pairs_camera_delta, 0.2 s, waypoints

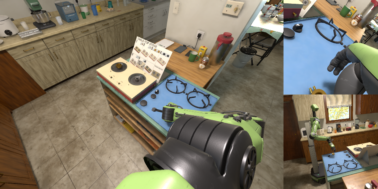R 178 127 795, 2 58 81, 50 -71 49, 60, tips 15 9 124, 23 84 126, 6 84 125, -10 40 66. Base. Head -45 50. Camera 1632, 0 -64 -77

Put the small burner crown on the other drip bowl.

position x=+2 y=+11 z=+2 rotation rx=-1.5 ry=-1.9 rz=-2.3 grip=-1 thumb thumb_x=+0 thumb_y=+0 thumb_z=+0 index index_x=+0 index_y=+0 index_z=+0 middle middle_x=+0 middle_y=+0 middle_z=+0 ring ring_x=+0 ring_y=+0 ring_z=+0 | base forward=+0 left=+0 turn_left=+0.0
